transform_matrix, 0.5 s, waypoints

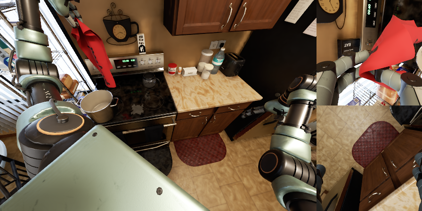R 654 -239 1164, 0 0 -100, 0 100 0, 126, tips 0 -75 146, 12 74 147, -12 74 147. L 426 735 1501, 50 41 -76, -52 -57 -64, 0, tips 0 2 140, 12 -8 145, -12 -8 145. Head 34 50. Camera 110 38 1645, 53 36 -77, 56 -83 0
right matrix: -1.000 -0.002 0.002 0.654 -0.002 1.000 0.000 -0.239 -0.002 0.000 -1.000 1.164; gripper: 0.126; thumb: 0.000 -0.075 0.146; index: 0.012 0.074 0.147; middle: -0.012 0.074 0.147
left matrix: 0.698 -0.515 0.498 0.426 -0.713 -0.567 0.412 0.735 0.070 -0.642 -0.763 1.501; gripper: 0.000; thumb: 0.000 0.002 0.140; index: 0.012 -0.008 0.145; middle: -0.012 -0.008 0.145
head: 0.599 0.881

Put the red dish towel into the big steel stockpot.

right matrix: -1.000 -0.002 0.004 0.653 -0.002 1.000 0.001 -0.239 -0.004 0.001 -1.000 1.164
left matrix: 0.740 -0.574 0.350 0.320 -0.671 -0.602 0.432 0.730 -0.037 -0.555 -0.831 1.546; thumb: 0.000 -0.020 0.126; index: 0.012 0.014 0.133; middle: -0.012 0.014 0.133
